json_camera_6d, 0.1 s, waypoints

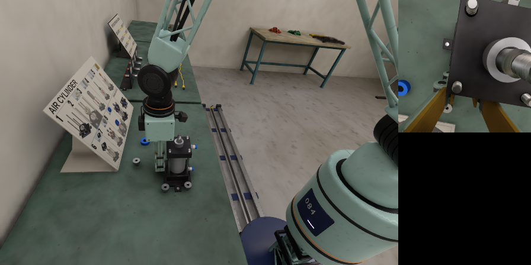R -146 111 696, -13 75 65, 19 66 -73, 25. Camera 1433, 12 -76 -64
{"arm": {"position": [-0.146, 0.111, 0.696], "rotation": [0.974, -0.028, 0.227, 0.188, 0.659, -0.728], "gripper": 0.025}}

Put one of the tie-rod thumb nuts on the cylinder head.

{"arm": {"position": [-0.145, 0.085, 0.674], "rotation": [0.974, -0.032, 0.223, 0.189, 0.655, -0.731], "gripper": 0.016}}
